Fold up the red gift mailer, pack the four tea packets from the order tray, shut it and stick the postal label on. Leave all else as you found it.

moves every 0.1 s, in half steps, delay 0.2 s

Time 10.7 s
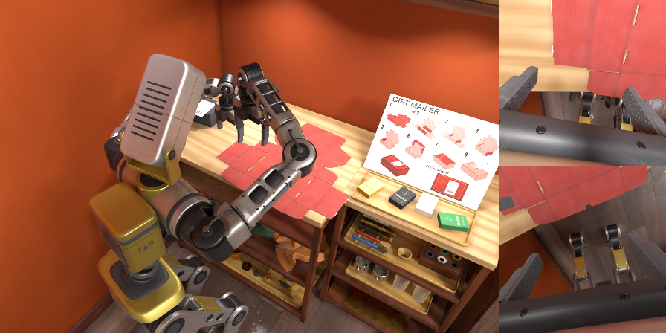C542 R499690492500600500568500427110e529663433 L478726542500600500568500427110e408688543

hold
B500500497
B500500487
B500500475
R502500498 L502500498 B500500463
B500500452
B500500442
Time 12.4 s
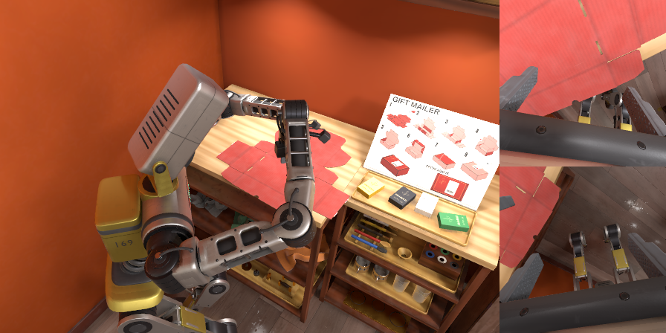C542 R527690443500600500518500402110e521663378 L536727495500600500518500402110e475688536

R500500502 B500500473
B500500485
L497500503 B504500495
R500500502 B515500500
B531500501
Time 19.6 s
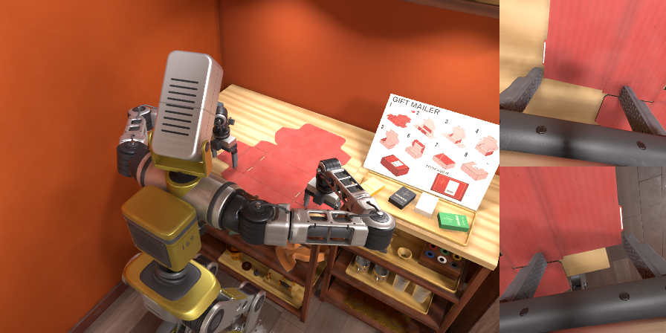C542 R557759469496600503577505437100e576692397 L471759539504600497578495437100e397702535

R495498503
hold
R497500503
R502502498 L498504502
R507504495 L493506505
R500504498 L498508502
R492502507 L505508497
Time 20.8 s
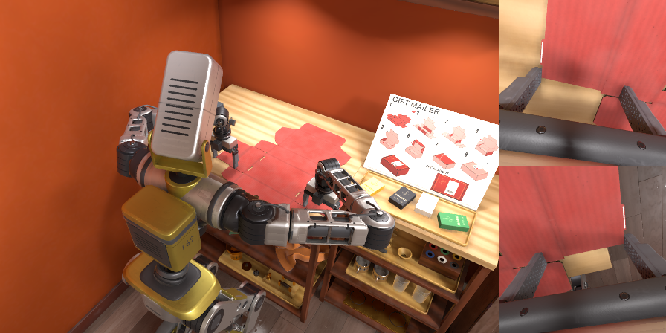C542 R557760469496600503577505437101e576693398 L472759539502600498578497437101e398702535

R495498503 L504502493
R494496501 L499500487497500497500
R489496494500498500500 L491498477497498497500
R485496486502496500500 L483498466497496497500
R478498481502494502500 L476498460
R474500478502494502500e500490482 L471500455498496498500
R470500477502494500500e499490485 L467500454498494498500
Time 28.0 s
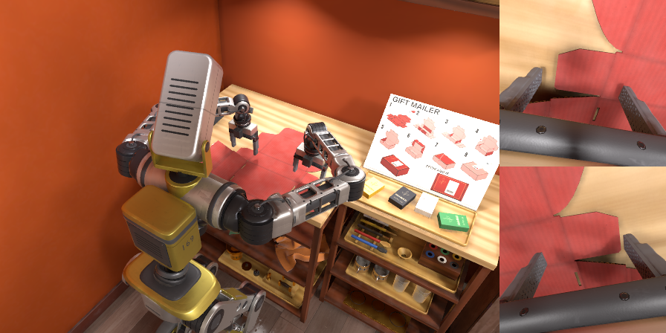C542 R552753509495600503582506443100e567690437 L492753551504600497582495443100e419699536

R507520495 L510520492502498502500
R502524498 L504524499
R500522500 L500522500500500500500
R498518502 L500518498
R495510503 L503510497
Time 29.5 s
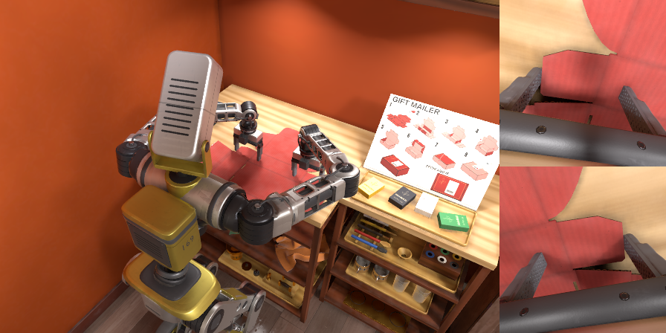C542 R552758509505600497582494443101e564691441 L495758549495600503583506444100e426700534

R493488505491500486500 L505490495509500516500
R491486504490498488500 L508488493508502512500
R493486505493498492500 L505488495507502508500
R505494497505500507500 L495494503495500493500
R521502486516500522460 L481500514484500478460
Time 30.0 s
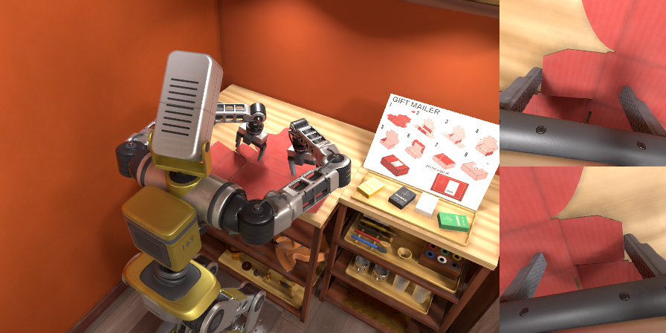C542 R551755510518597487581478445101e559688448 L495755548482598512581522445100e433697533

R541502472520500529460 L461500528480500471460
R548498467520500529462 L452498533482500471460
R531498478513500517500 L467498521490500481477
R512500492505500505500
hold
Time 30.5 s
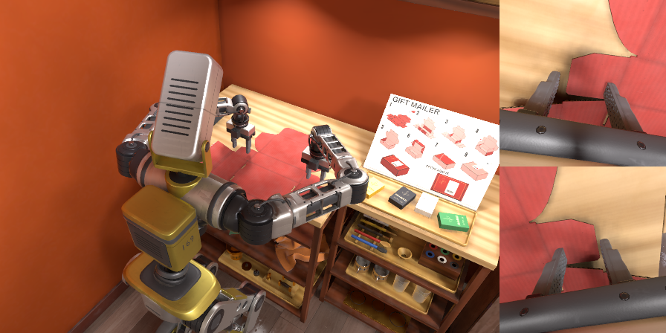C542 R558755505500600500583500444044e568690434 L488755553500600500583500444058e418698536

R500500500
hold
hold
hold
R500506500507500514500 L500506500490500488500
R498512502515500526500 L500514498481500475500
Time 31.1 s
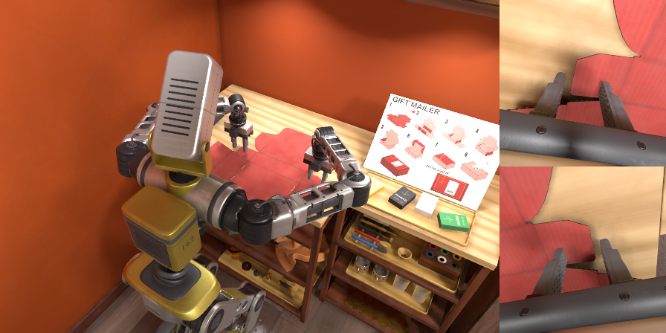C542 R560755504498600502583503444044e569690431 L487754554503600499582497443044e415699536

R497516503517500526500 L502516498483500476500
R493516505514500519500 L509514496486500479500
R490510506511500515500 L512510492489500485500
R488500510506500510500 L512502492494500490500
R490494506503500505500 L512496492497500495500
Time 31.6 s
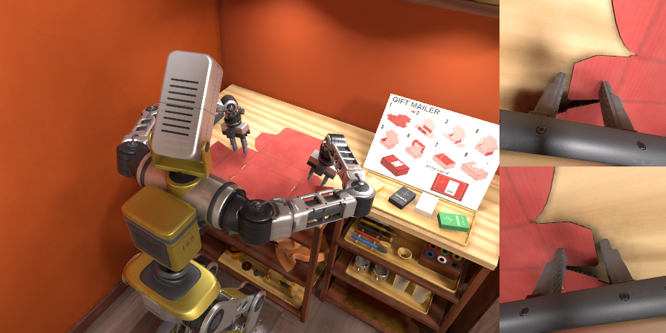C542 R559758504480597513580524445044e571695426 L488757553520597486580476445044e409703536

R495488503 L510490492
R493478505 L510478492
R488468508 L512470490
R481464512 L517466487
R476464515 L522464482
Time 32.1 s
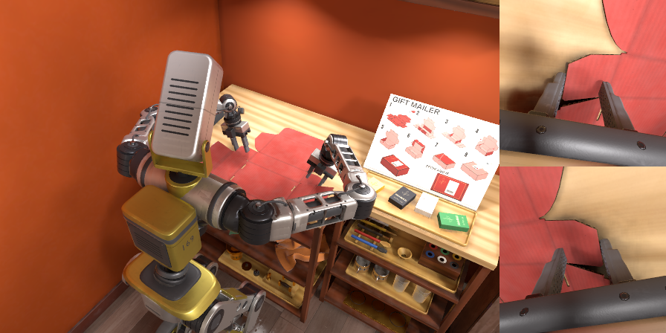C542 R557755505477596516579529446045e572695425 L489755552523596484579472446045e409703536

R471466518 L529466480
R471470520 L531472478
R464482525 L536480475
R459494528 L541492472
R459500528 L541500472
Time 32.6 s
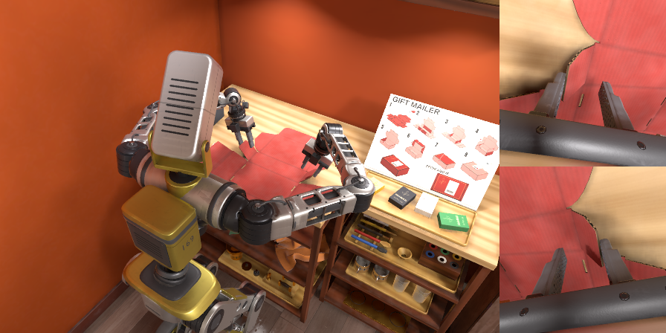C542 R552746509476596516579529446045e571691428 L495746548524596484579471446044e413699536

R462502526e485496532 L538504474
R462508525e486494528 L538508475
R464514525e483504529 L536514475
R468522524e485510523 L534522477
R471530520 L529528480
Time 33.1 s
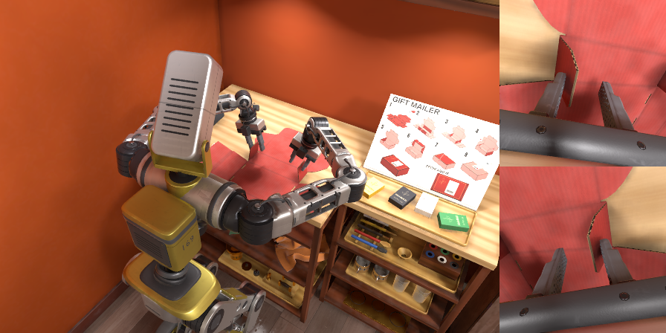C542 R542745516476596516579529446044e567690437 L505745542524596484579471446044e422700535

R476536515 L522536484
R483534511 L517534489
R493522505 L509522496
R500504500 L500506500
R510478492 L488478508
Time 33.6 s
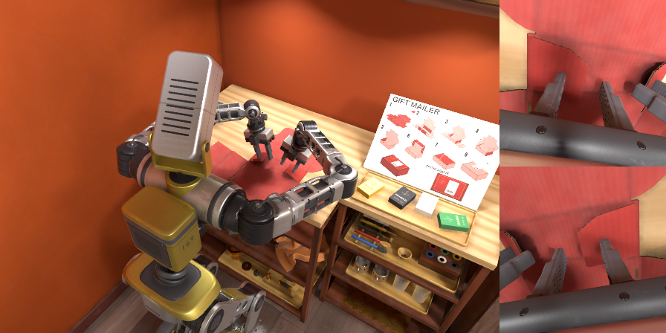C542 R534753522476596516579529446044e563694443 L513753536524596484579471446044e429703533

R524456485 L476458515
R538456475 L464456525
R546468469 L454466531
R546482467 L452482533
R538490465 L454492523
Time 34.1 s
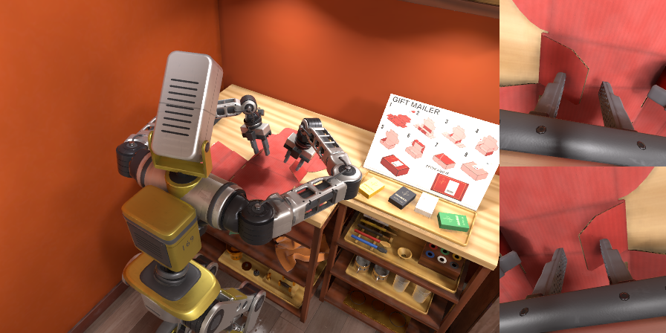C542 R538747519476596517579529446044e565691439 L508747539524596484579471446044e424700535

R507488448 L448488485
R475482425 L440480448
R462484412 L432484434e424494500
R464494408 L426494435e421494495
R469502405 L424502436e420496491
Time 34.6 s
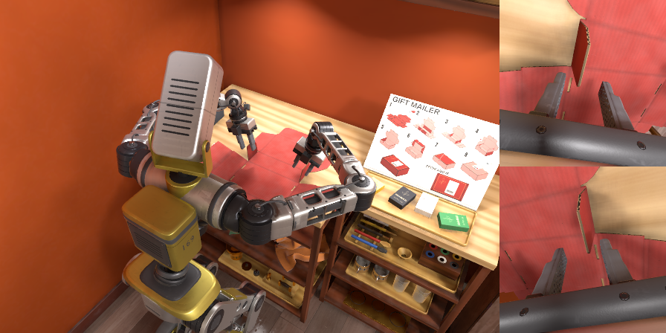C542 R543743505476596517579529446044e572689425 L494743538524596484579471446044e410699536

R472504404 L421504438
R474508404 L421508438
R474512404 L421512440
R476520405 L422520444
R480528412 L425526449
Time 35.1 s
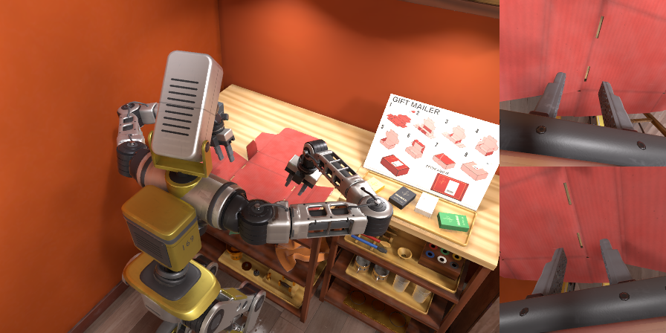C542 R534743479476596517579529446044e576689403 L473743521524596484579471446044e388698533

R488536434 L442534463
R494538460 L465538480
R498532483 L483532492
R501522494 L494522499
hold
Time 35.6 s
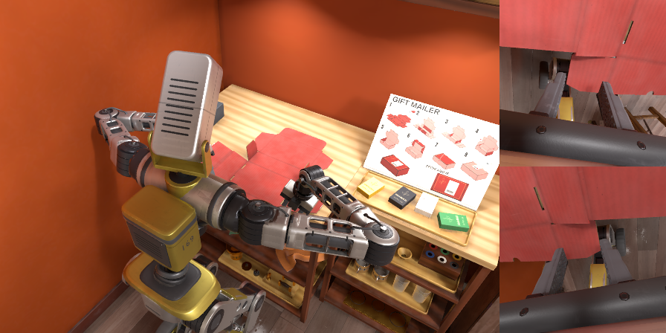C542 R530749460476596517579529446044e574691385 L456749510524596484579471446044e371698526

hold
R500500502 L500500500
hold
R500502500 L502504500
R498514502 L505516497
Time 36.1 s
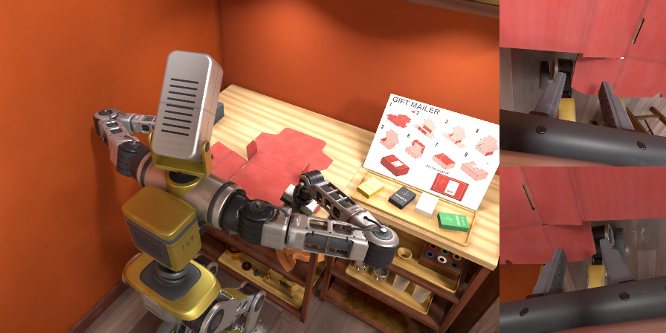C542 R530753458476596517579529446044e574692384 L455753509524596484579471446044e370699525

R495528503e502504509 L507526495
R493530505e504502511 L507528495
R493524505 L508524493
R488512508 L512514490
R486502509 L514502491
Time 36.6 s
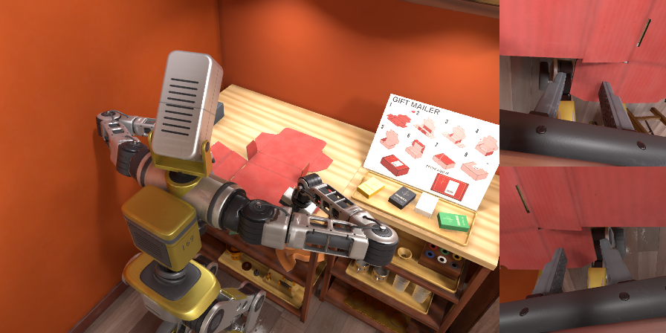C542 R529758459476596517579529446044e574693386 L456758509524596483579471446044e372701525

R490492506 L510492494
R495482503 L505482497
R494474507 L507474497
R496472511 L512472501
R499474522 L518474510
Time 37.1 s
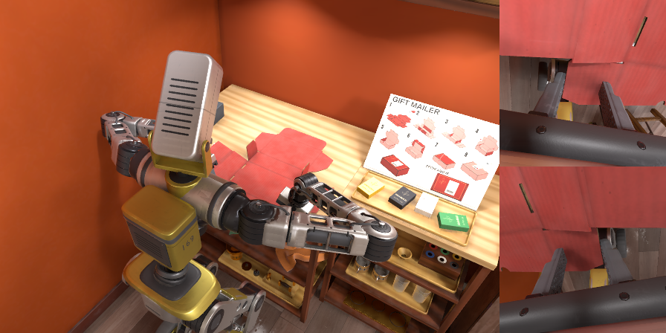C542 R527758460477596516579528446045e575693390 L458758507523596484579472446045e374702527

R503476533 L525476518
R507476544 L531478527
R507478551502502502500 L536478534e530494515
R507480553 L538478535e534490515
R507480553 L538480531
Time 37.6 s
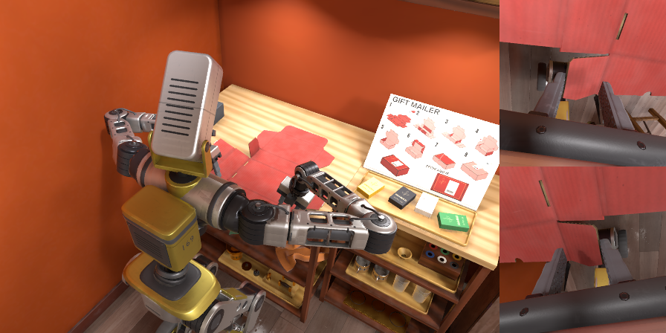C542 R528751467477596516579528446045e576692395 L463751511523596484579472446044e379701529

R505484544 L531484525
R497486534 L528486514
R479486532 L536488493
R460490534 L546490477
R456496532 L545496473
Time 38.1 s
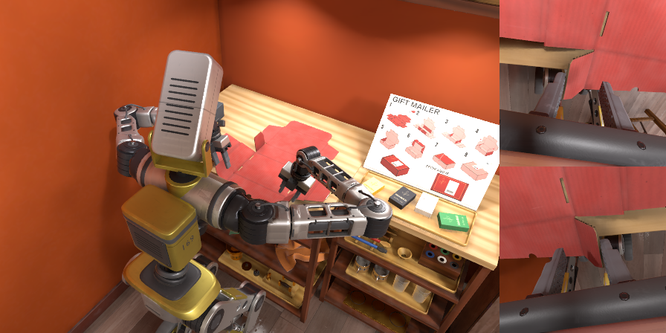C542 R529746479476596516579529445045e576690406 L472746518524596483579471446044e387700533

R461500528 L540500474
R464506527 L538506474
R464514525e489502541 L536514475
R467522521e488504538 L532524476
R471528520 L529530480
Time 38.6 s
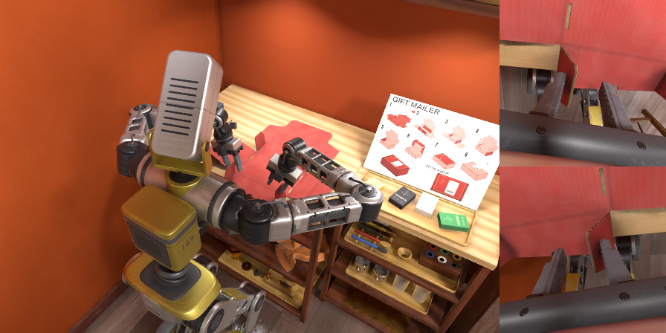C542 R519746487476596517579529445044e573691420 L484746512524596484579471446044e401701535

R478534516 L522534484
R485534511 L517534489
R490524506 L508522493500502500500
R498506500 L500504500
R510478492 L490478508
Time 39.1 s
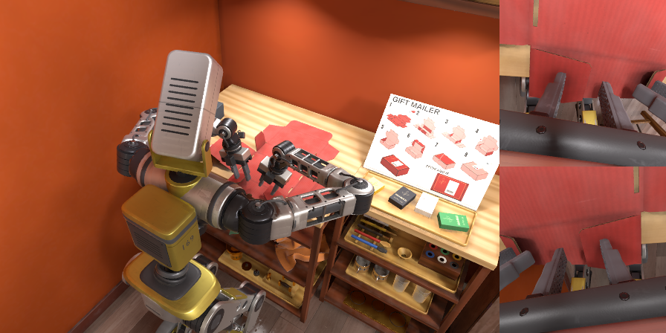C542 R512753492476596517579529445044e570694428 L491754507524596484579471446044e408706535

R524456483 L478456518
R538456475 L464456525
R546468469 L454468531
R546482467 L452482533
R544492477498500500506 L455492521
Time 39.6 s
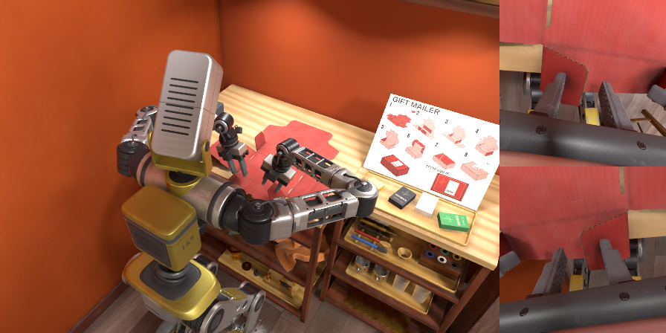C542 R515748490476596517578529445044e573691422 L487748509524596483579471445044e403702535

R545492520497500497500 L453498482502500502500
R546486563495504495529 L453498443503496505500
R534490571489526496500e485486562 L477498438501478504500
R520500560484550499500e483482560 L507502448500456500500
R511506552482564498500e480490555 L532506458498442498500e545508508
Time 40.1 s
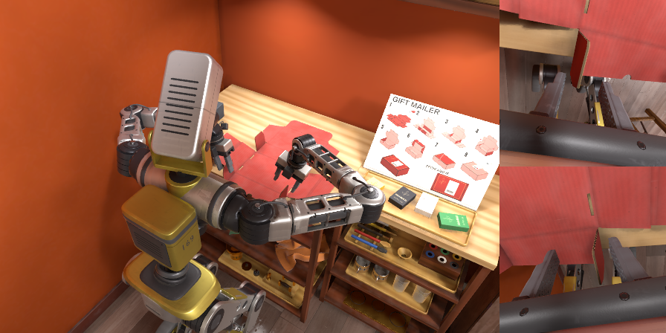C542 R529743491478596515578527444079e574689418 L473744508523596485580473446044e391700534

R508508549482570498500e478494555 L544506465495434495500
R506510546484570499500 L550506468493430492500
R506512546486570497500 L550506468492428490500
R509516545487572495500 L549506470491430486500
R512520541487572495500 L549510472489430485500
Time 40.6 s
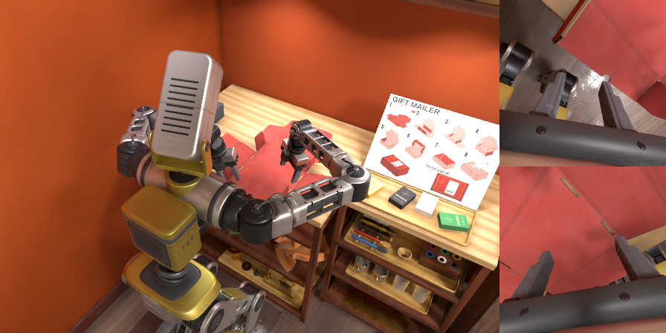C542 R532745506486599509534513407080e568687434 L481746497530595497595470496044e403703535

R514528538487572493500 L558516478487430483500
R517532536490570492500 L567524484487434483500
R514530530491560492500 L563528491487444483500
R511524523495546493500 L554528497489456485500
R509514516497530495500 L535522501494470490500
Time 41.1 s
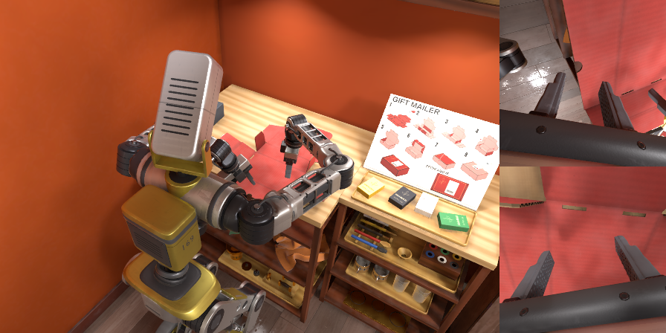C542 R535750516495600503473502404080e560688447 L495749490540591510576461552044e422714531

R504508509498518498500 L520512500497484495500
R502504502 L510504500498492498500
hold
hold
hold
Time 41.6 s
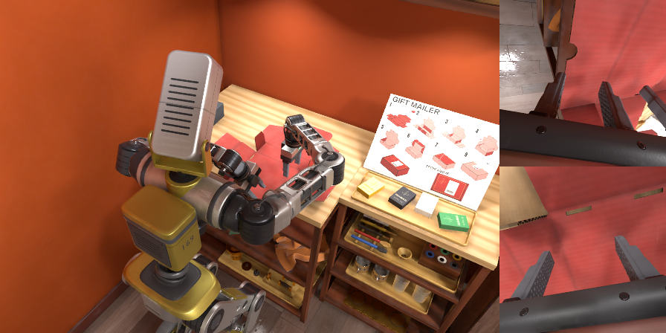C542 R538755521500600500443500418080e556690452 L506754490544588517552460575044e428720527

R501516494 L499522494
R502530490 L502540490
R504530493 L508528500
R503522497 L512506513
R500520498 L508492512
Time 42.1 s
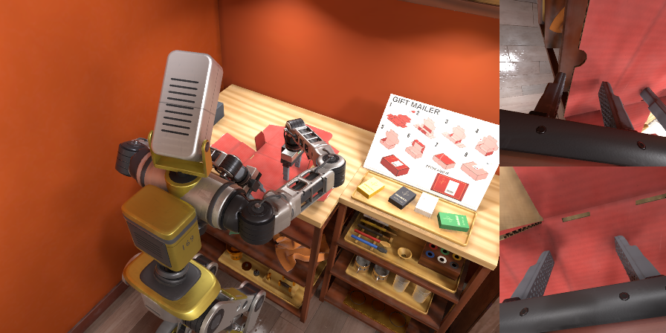C542 R538759520500600500443500418079e556691451 L506760488544588517552460575044e428722526

R500522498 L503482507498502498500
L505472505493504492500
L510466508488506487500
L514462513483510484500
L519460518483510482500
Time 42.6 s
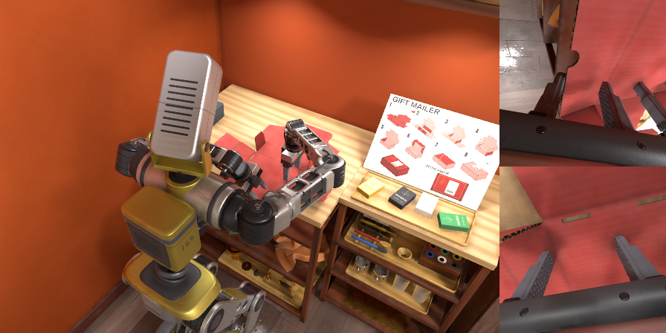C542 R538759520500600500443500418080e556692451 L508755490548587513552460576045e426721527

L523462525486508481500
L527470528488508481500
L531482529490506481500
L535494528491504484500
L530504523489502496500
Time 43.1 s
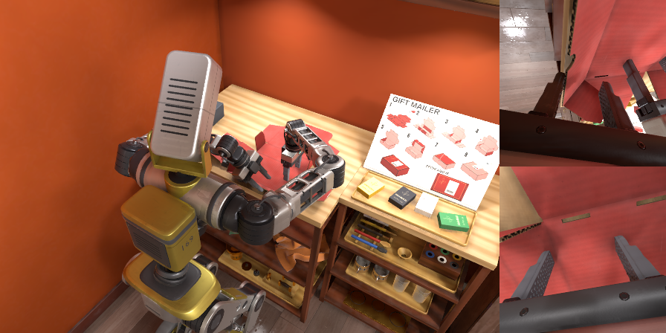C542 R538759520500600500443500418079e556692451 L512746494561579495554464576045e417719530

L525508518484500507500
L519510514481500510500
L516510512481500512500
L509510508471500520500
L503510503464500525475
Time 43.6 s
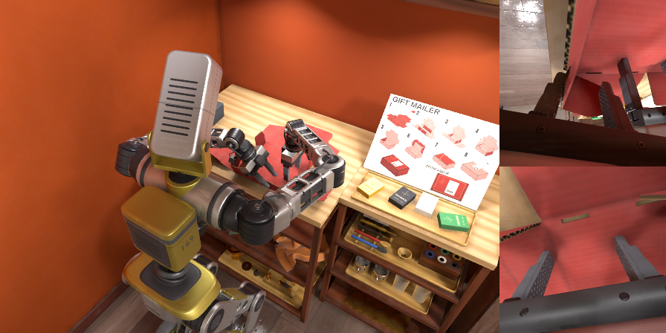C542 R538759520500600500443500418079e556692451 L517747498559579482555476580045e417719530

L502506500476498517500
L502504502490498506460
L502504502498500502480
hold
hold
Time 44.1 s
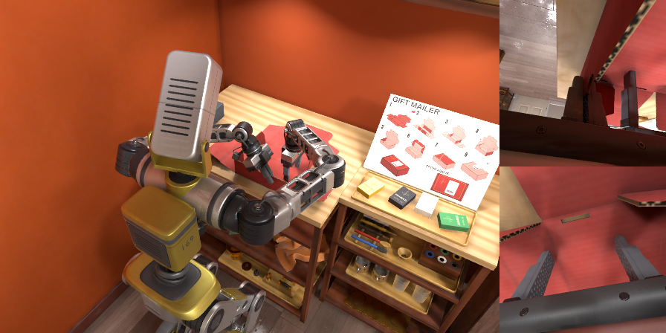C542 R538759520500600500443500418079e556692451 L518748498549581467557500582003e422718529

R500506498 L500508500
R504488501500500500515 L500512500
R520466512 L500518500
R539452529 L500522500
R550470544
R553496548
R548508533
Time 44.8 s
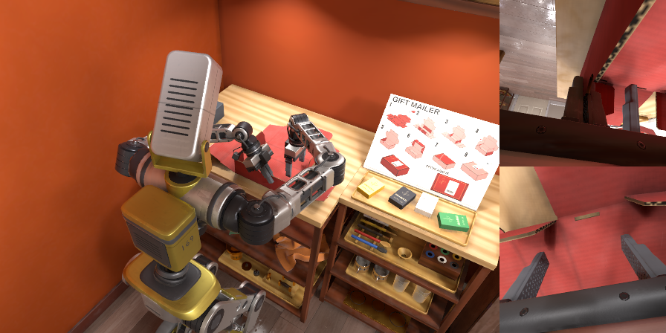C542 R543753522500600500443500418094e555689452 L518748498549581467557499582003e422718529

R543512511
R541508490
R538504475
R518502473
R497500477
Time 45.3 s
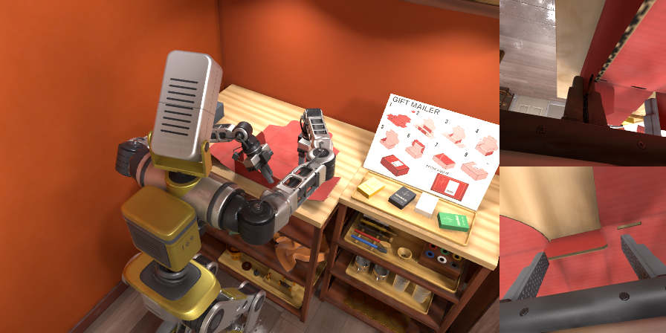C542 R555753528500600500443500418094e551690456 L518748498549581467557499582003e422718529

R489486477
R487474475
R484474472
R482476471496500501495
R478480469
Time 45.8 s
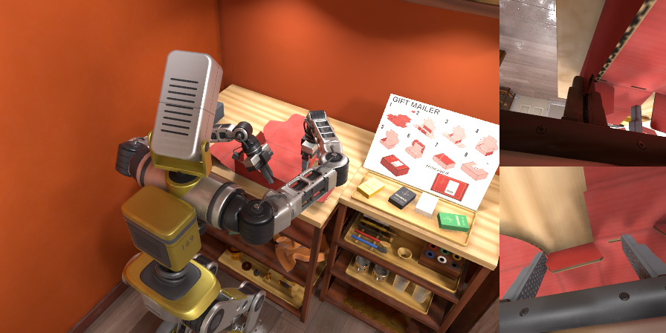C542 R556749521501600502443502418095e558688449 L518748497548581466558500582003e422718529

R475484466495500503493
R475488464
R475494464493498505494
R475502464e510488484
R475506464493500503496e510490484
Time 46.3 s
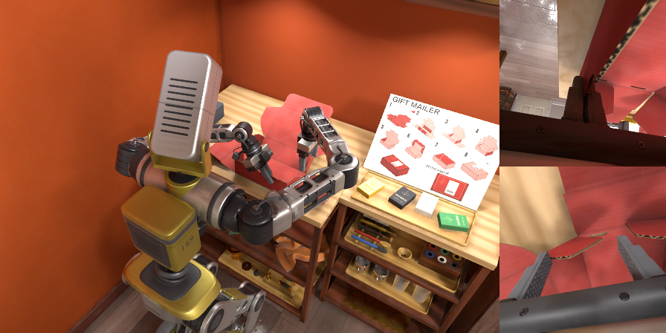C542 R552741514502600503443504418086e563683442 L518748497549581466558499582003e422718529

R475512464
R476516468495500503495
R479518473
R482520478
R489524485
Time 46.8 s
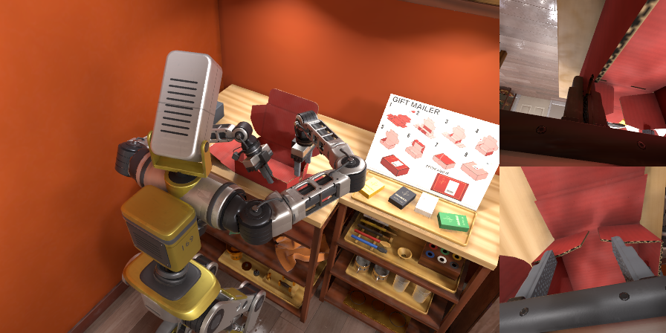C542 R545741506501600502443502418072e567681436 L518748497549581466558499582003e422718529

R494528490
R494530490 L501514504
L501506504500498502521
hold
L503504503
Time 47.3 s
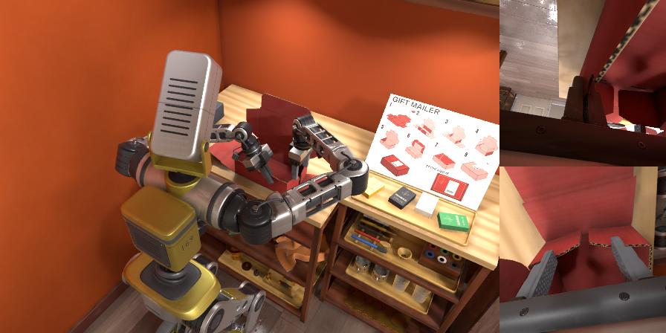C542 R543742503501600502443502418071e568682435 L518748497549581466558499582003e422718529

hold
L497492503
L478462516
L458432532502500500496
L445430545509504504500
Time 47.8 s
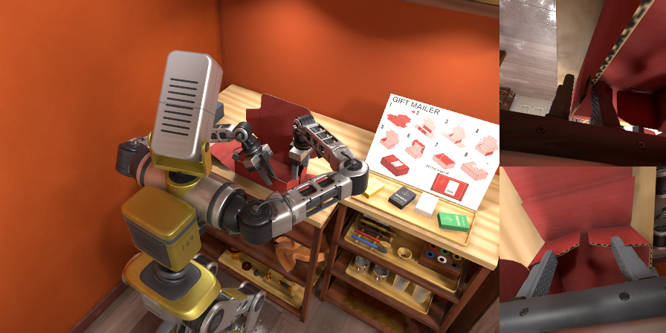C542 R543742503500600501443501418071e568682435 L518748498548581466557500582024e422718529

L435446556519510508500
L426466566530518511500
L422480575538524514494
L421486581542528515500
L425490584542534513500
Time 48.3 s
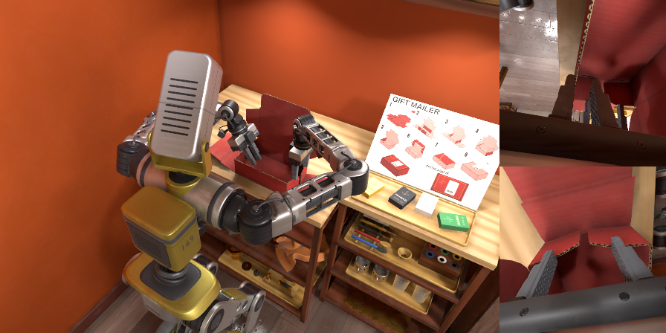C542 R543742503500600501443501418071e567682435 L501733511543587476563491577020e410707535

L430494587543546507500
L438496589545558501494
L442502590545562499500
L445508586545562499500
L448520581544564497500
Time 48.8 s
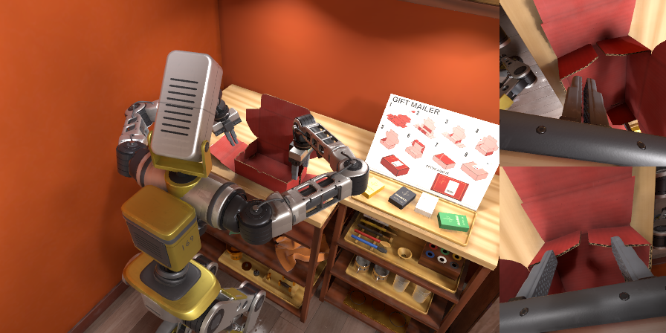C542 R543742503500600501443501418071e567682435 L481730534532595500587471539005e395699535

L453528576540564494500
L453532574540564494500
L456532570542562495500
L462530561540552496500
L469524547533540499500
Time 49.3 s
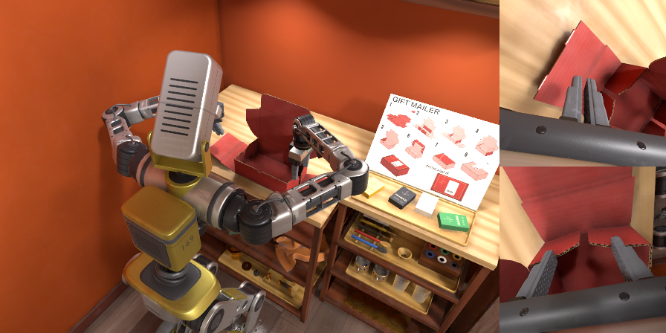C542 R543742503500600501443501418071e568682435 L467735556541590517589465470005e376698528

L479516530522526501500
L490508518512516501500
L496506509
hold
L502500500500500500500
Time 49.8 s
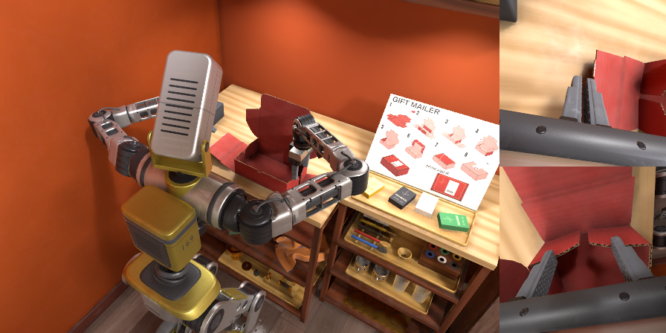C542 R543742503500600501443501418071e567682435 L459740567550583524572476435005e367698523

hold
L502504500
L505528505500502500500
L508554510500504500500
L509564506
L508558500
